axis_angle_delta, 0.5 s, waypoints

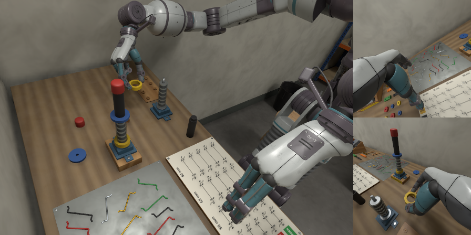R 570 -438 126, -15 47 -87, 95 32 1, 27, tips 22 24 153, 22 88 155, 9 55 79. L 584 143 256, 0 0 -100, -100 0 0, 119, tips 21 13 152, 30 -130 154, 6 -130 154. Base. Camera 875 216 644, -46 -56 -69, -83 55 11

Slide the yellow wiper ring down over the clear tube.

right position: -6.5 3.2 7.3; rotation: 0.18 0.36 0.92 1.2; gripper: 1.2; thumb: 0.1 1.0 -0.2; index: 0.1 -1.0 -0.2; middle: 0.0 0.0 0.0
left position: 0.0 0.0 0.0; rotation: 0.85 -0.44 0.30 0.1
base: 0.0 0.0 0.0
